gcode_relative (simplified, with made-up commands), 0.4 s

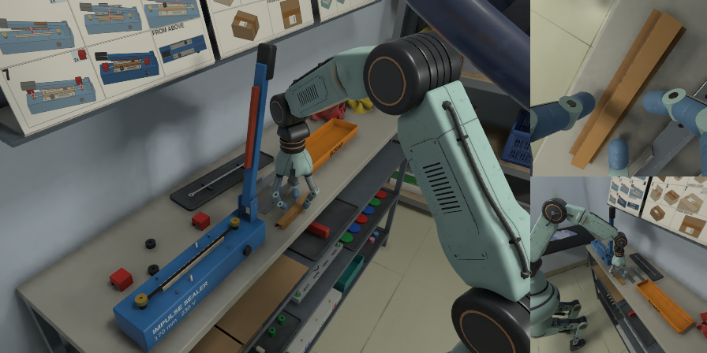R 443 -206 870, -10 -1 -99, 99 1 -10, 45, tips 0 -30 146, 27 16 147, -27 15 147. Base. Camera 51 494 1489, 47 -68 -57, -82 -58 1

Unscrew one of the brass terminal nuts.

G91 G1 X-13.8 Y33.3 Z21.1 A6.1 B-8.5 C-12.1 S33.3
M100 (thumb) 0.0 6.3 0.1
M100 (index) -6.1 -3.7 0.3
M100 (middle) 5.3 -3.3 0.0
